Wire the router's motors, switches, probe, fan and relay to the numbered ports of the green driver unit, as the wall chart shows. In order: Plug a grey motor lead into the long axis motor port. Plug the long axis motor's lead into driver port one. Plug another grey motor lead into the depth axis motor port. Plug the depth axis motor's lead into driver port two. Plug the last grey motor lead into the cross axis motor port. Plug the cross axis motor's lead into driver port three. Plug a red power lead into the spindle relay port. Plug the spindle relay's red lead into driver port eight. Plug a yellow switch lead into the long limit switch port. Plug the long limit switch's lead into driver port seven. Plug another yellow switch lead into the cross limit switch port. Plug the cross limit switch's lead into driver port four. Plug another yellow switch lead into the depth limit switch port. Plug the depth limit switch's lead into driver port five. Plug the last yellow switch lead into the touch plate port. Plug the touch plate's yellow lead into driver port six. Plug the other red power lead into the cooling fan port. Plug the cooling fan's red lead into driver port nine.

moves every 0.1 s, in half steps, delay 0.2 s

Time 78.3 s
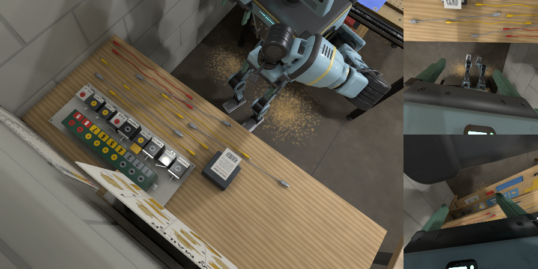C570 R546713453501600499565499424110e492675507 L559701367500600500434500575110e631667347

hold
R500494500e493510486 L500492500e494510492
R502480500500500502500e486522466 L501478502500500502500e481520483
R502464500e486522456 L501462502e478516482
R502450500498500501500e492512455 L504448501498500501500e476504490
R504444501e501500463 L503440503e478492499
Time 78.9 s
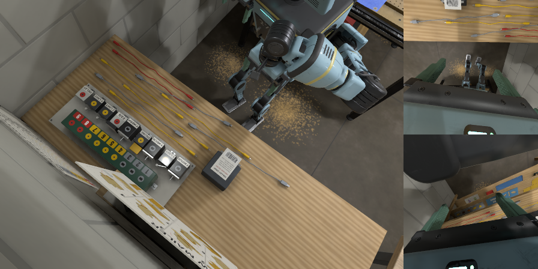C570 R546710454500600499565499424110e490677503 L560697367499600500434499575110e629669345

R503454503500500502500e504492474 L501450502e485484505
R501464502e506490483 L500462500500500500500e494476507
R500466500e509488490 L500466500e502470509
R500464498e511484496 L500466500e505464514
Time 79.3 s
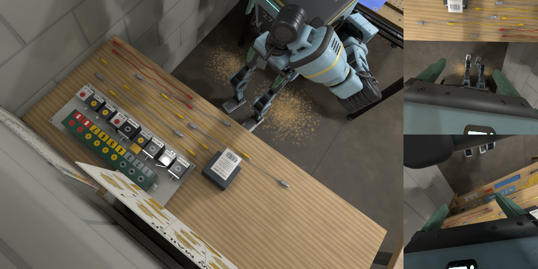C570 R547699454499600498565499424110e490678495 L560685368499600499434500575110e624668344

R500464500e515478508 L498466500e506462516
R498474500502500499500e515474522 L496478499500500498500e508466518
R495492497503500497500e511486523 L495498497503500497500e505482514
R495504497 L493512494
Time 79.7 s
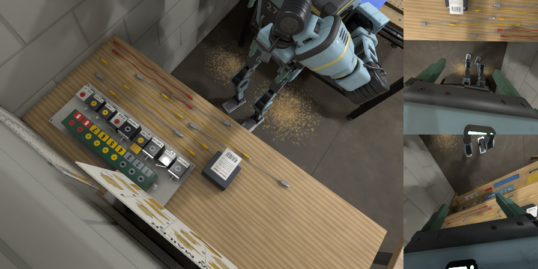C570 R547690454499600498565499424110e492674495 L560677368498600499434500575110e625660347

R497506497
hold
R502494500
hold
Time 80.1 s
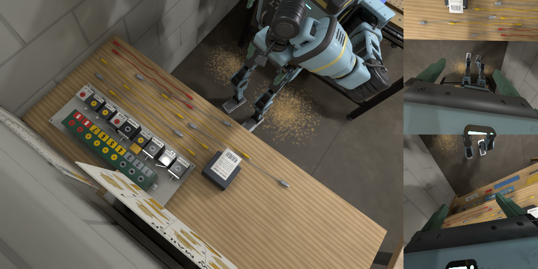C570 R546691453501600500565499424110e494673498 L559679367500600501434500575110e625658349

B501501503
B506502511
B512504522
B517506533
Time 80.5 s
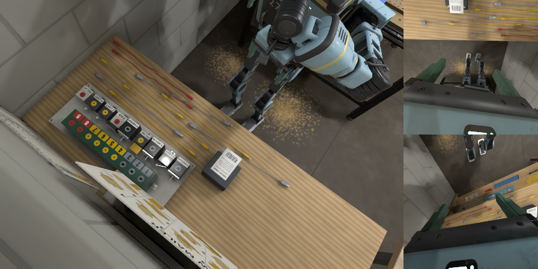C570 R546691453501600499565499424110e494672497 L560678367500600500434500575110e626658349

B522508542
B527510551
B532512559
B535514566
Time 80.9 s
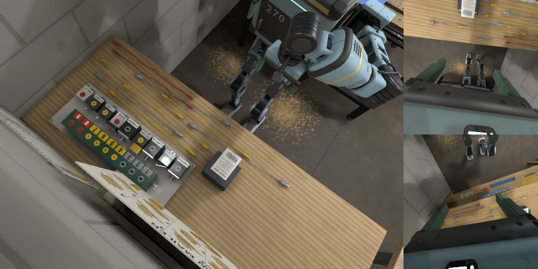C570 R544691437501600499573499432110e488672479 L568678353500600500426500567110e634658343

B537515571
B538516575
B540517577
B540517578
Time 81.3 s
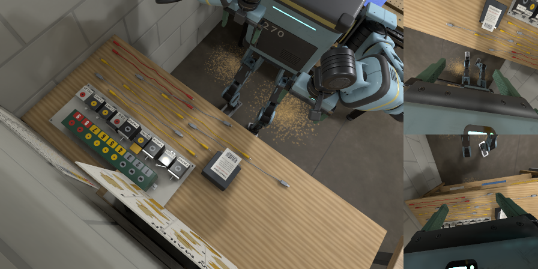C570 R545691407501600499586499448110e482672438 L586678330500600500414500550110e652658334

B540517578
B539516575
B537515571
B534514566
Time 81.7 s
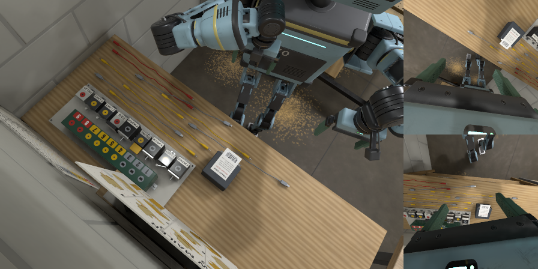C570 R555691374501600500595499470110e486672390 L613678308500600500404500528110e676658329

B530512558
B526510551
B522508542
B517506532
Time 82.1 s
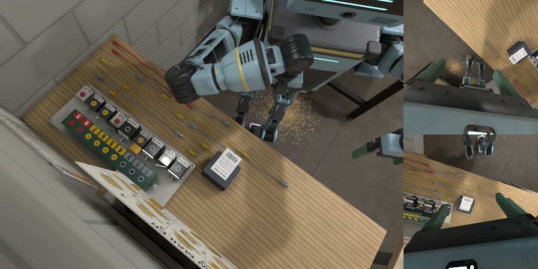C570 R569691350501600500599499489110e499672350 L638678296500600500400499509110e696658329

B511504522
B506502511
hold
hold
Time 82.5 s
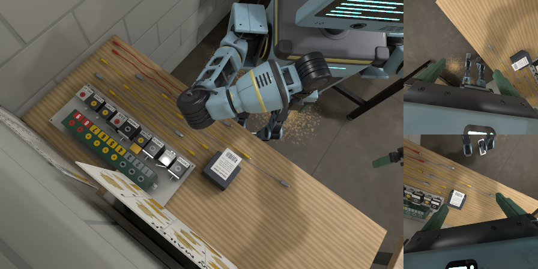C570 R576691340501600500600499498110e508672331 L649679292499600500400499501110e707658330

hold
hold
hold
R512496486503504486460e484504508 L500516508493510502500e522502511
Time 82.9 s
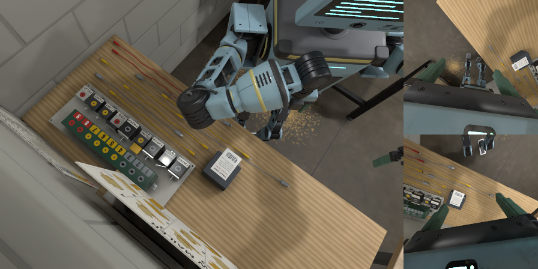C570 R576691340501600500600499498110e508672330 L650678293500600500400500500110e707658330

R523492471505508470460e472516512 L498532518484520506500e544502523
R527488457508516459460 L496542524477530511500e560504533
R525490448510524451460 L494546523472536512500e564514534
R513494444512532451460 L495542521470540513500e562528531
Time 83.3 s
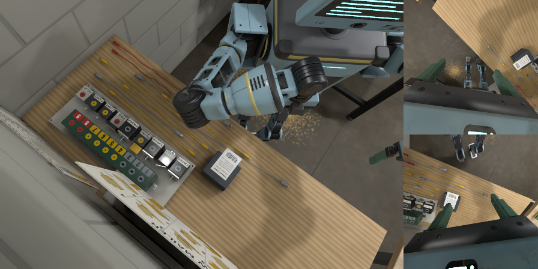C570 R579690335516599502599485494082e506674331 L649683295496600492401497511110e712658333

R501504443513536456468 L495542521470542513500e559542529
R486516445513542462500 L494538523470540513500e556554526
R473532448514546466500 L492540523470540513500e553556529
R458548453517550473500 L492544523470540513500e555552538
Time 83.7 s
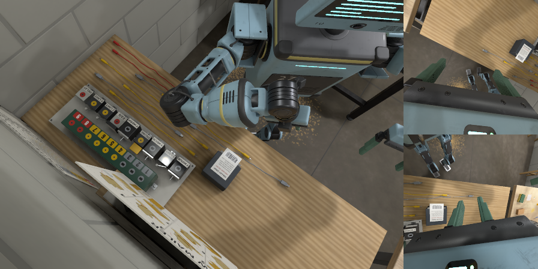C570 R581689323549587503583454467028e496685336 L648692300481594473409494541110e725664340

R446560458517552479500 L493540527472538514500
R433578470518554486500 L496540526479530511500
R425586480519554490500 L495530521484522508500
R419592493519550496500 L497516512491512504500
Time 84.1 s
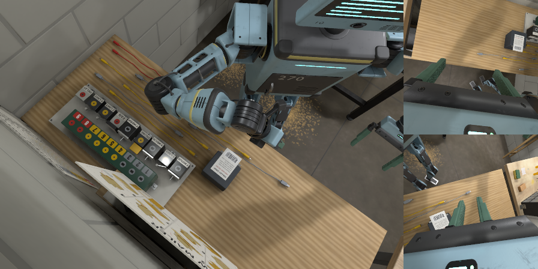C570 R571701313564577491554448434028e482697351 L647702305463584461425498567110e737675347

R417594505518546500500
R416594517518542504500 L500500500
R415594527517540508500
R415590535518538510500
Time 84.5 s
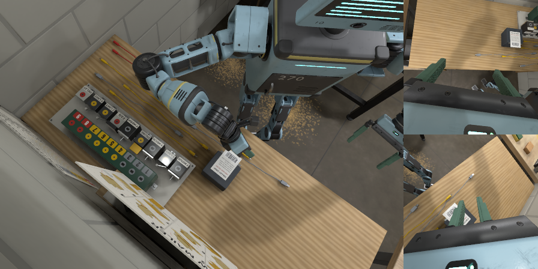C570 R553721312560577479523458412028e469699374 L646705307458581459431500572110e741680352

R416586544518536512500
R414586549517532514500
R415582556517532514500
R415576564519530517500
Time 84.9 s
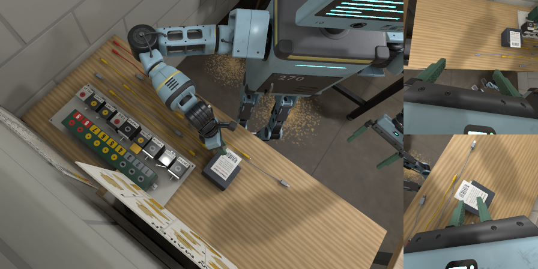C570 R534741320546585474500471404028e464691394 L646705308458581459431500572110e741680352

R415570572518528519500e508454553
R413560578518528521500
R412548584520528521500
R411534590521526524500
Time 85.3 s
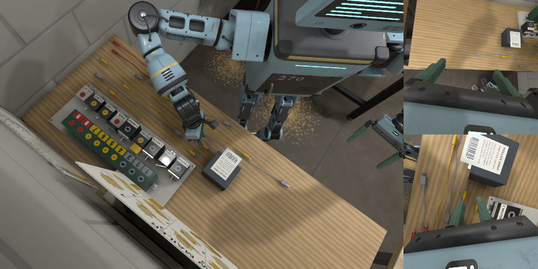C570 R515758334529593478481483403028e465679408 L646705307458581459431500572110e741680352

R412524594521524524500
R412514600521522525500
R414506603521520525500
R416502603520520527500e527450535
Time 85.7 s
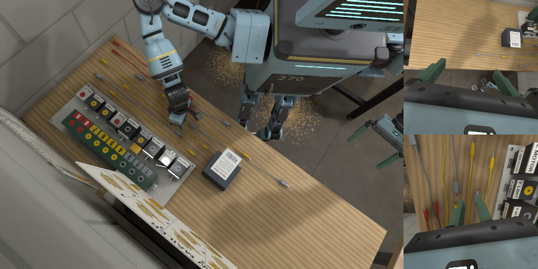C570 R495765354509599489464492407028e469667418 L646705308458581459431500572110e741680351

R418500604522518528500e526458529
R417498606522516528500e526462521
R419500608524516530500e522466511
R421498609523514532500e515476508
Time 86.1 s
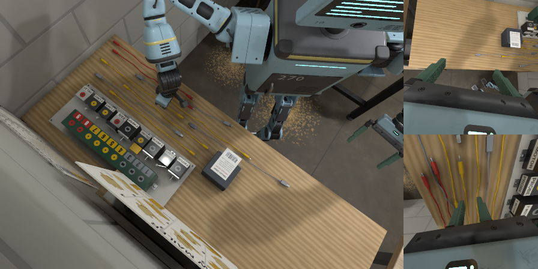C570 R476766377488599505452498412028e475655426 L646705308458581459431500572110e741679352

R421504609523512532500e506490501
R421516607525512533500e493510494
R429528600525510533500
R442520581520506527500
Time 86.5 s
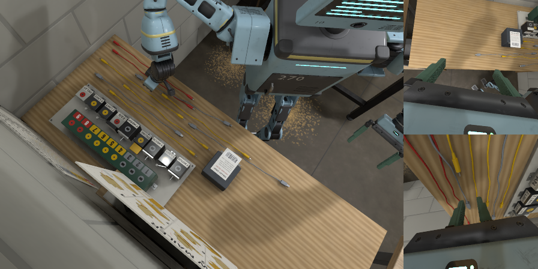C570 R458766401466591523443500418028e478649428 L646705308458581459431500572110e741679352

R457506558516504520500
R478500530509502513500
hold
R500502500500500500500
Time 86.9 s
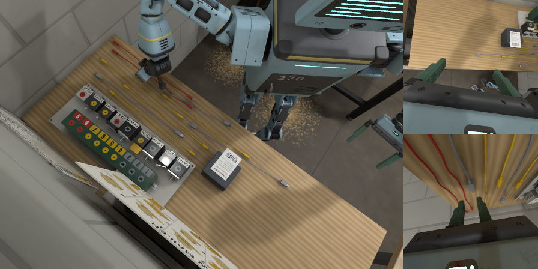C570 R447770417452579537439500421028e475654425 L646705308458581459431500572110e741680352

hold
hold
hold
R486536499500492500500
R473570500500484500500
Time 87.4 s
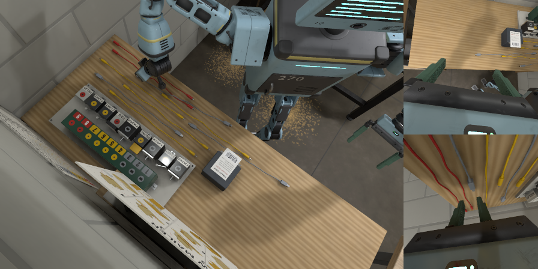C570 R446770417451579537439500421028e475654425 L646705308458581459431500572110e741680352

R480570499500488500500
R494550501500494500500
R500530500
R502500500500500500500
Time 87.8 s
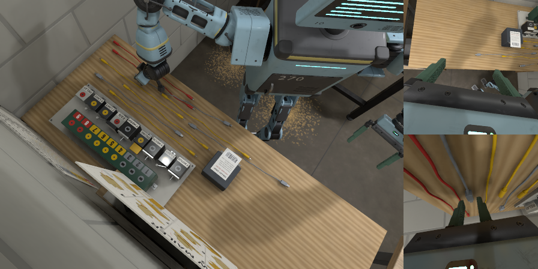C570 R443781417449579534445500416028e470664421 L646705308458581459431500572110e741680352

hold
hold
hold
hold
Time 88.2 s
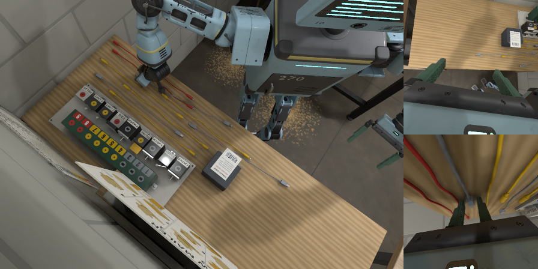C570 R443783417448579533446500416028e469665420 L646705308458581459431500572110e741680352

R505500497500500500472
R509500496498502500500
R507504496
R502508499
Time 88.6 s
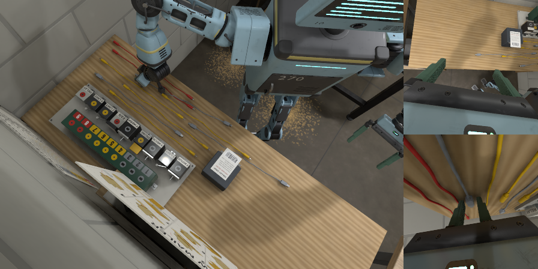C570 R443783417448579533446500416021e469665420 L646705308458581459431500572110e741680351

R500508498
hold
hold
R500492498
